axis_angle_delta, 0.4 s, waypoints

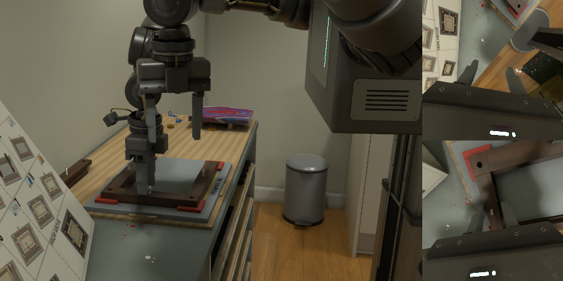R 485 56 62, 2 0 -100, -15 -99 0, 38. L 399 236 236, 0 0 -100, -96 -28 0, 62. Base. Camera 300 968 472, 5 -95 -32, -100 -5 1

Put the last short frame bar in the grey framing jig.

right position: 12.8 -6.8 1.9; rotation: -0.16 -0.99 0.00 14.3; gripper: 2.6
left position: 0.0 0.0 0.0
